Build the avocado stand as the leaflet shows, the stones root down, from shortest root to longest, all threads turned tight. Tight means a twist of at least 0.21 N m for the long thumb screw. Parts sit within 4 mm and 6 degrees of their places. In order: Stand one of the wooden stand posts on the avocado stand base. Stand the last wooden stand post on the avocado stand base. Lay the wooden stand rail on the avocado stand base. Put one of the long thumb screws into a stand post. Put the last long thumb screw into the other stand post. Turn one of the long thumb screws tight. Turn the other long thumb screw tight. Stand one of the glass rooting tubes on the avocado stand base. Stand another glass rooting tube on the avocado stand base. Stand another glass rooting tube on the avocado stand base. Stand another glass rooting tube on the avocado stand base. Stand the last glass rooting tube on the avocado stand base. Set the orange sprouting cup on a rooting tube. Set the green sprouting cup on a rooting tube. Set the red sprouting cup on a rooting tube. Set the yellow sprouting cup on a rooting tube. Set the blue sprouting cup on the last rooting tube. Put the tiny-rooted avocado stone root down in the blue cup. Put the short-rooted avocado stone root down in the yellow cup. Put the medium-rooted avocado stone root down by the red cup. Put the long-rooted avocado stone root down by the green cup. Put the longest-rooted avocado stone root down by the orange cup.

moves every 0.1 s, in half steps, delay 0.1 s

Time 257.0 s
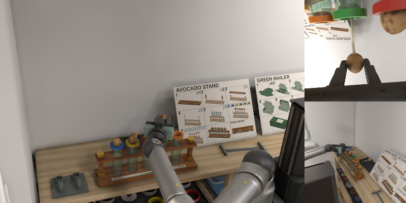C527 R517684573520500598402500520035e542698434

R500528500
R500536500
R500544500
R500546500
R500546500
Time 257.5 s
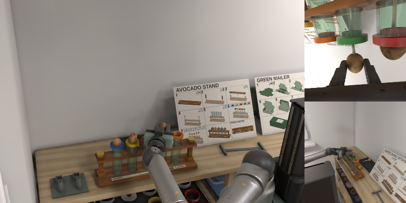C527 R517694573520500598402500520035e543705434

R500538500
R500526500
R500518500
R500510500
hold
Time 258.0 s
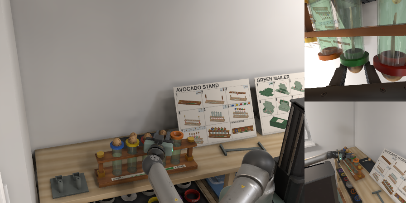C527 R517701573520500598402500520035e544709434

hold
R500500500500500500511
hold
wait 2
R499500498
R498494494
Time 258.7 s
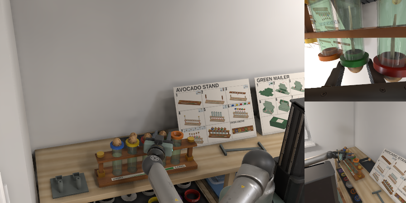C527 R517701573520500598402500520046e544709434

R497486486
R494474477497498499500
R491466474493498498500
R488468485482496498500
R484474502474494499500
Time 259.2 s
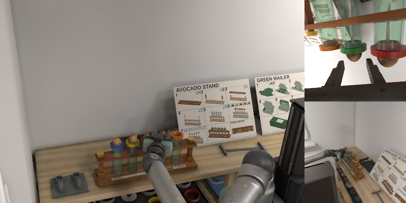C527 R515695568518504598402501518046e547698431

R479484524470492498500
R474496541467490497500
R471504551465490498500
R471508555465490498500
R468514560465490498500
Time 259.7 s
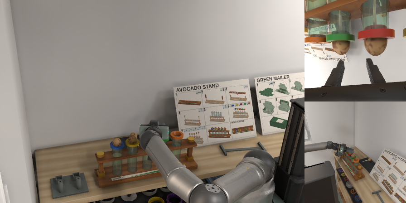C527 R508693577511534593401508509046e540661443

R469518562465492498497
R469520562465490498497
R469522562468490499500
R470526564468490499500
R470528564465490498500
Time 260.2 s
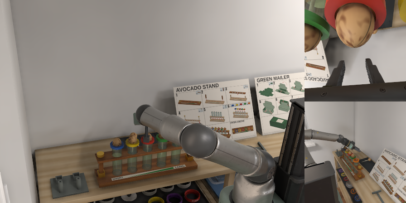C527 R500699595505562578401511497043e535634475

R472528563465490498500
R470530559466490499500
R470532558466490499500
R472534559465490498500e490498620
R475538556465490498500e487514617
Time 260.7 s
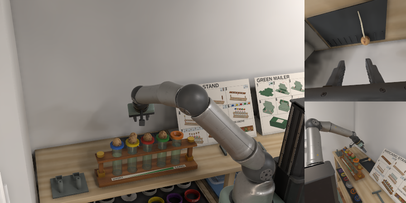C527 R493706610501582557402511486043e534625504

R476540553465490498500e487526613
R480542550466492499500
R479548543466492499500
R481550536465490498500
R485552529465490498500
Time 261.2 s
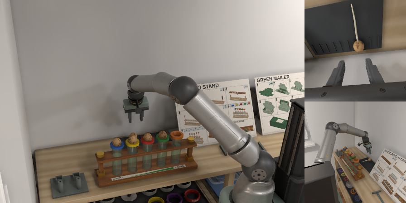C527 R485719625499597524404506473043e530637540

R492554518470492498500
R495550510474494499500
R498536505483496500500
R499524503
R497512499
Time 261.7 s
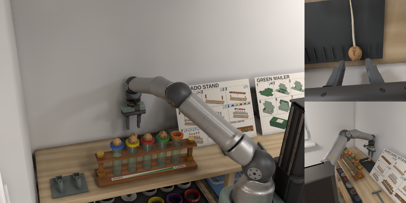C527 R484731629500600500406500467043e529648555

hold
hold
hold
R502510499
R502520499498500501500
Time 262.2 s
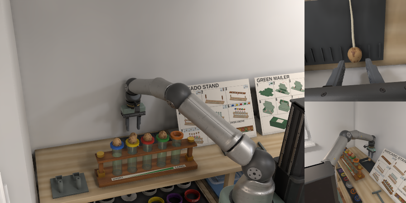C527 R483733629500600501406500467043e529649554

R500530500
R501536502
R502534499
R502526499
R500516500
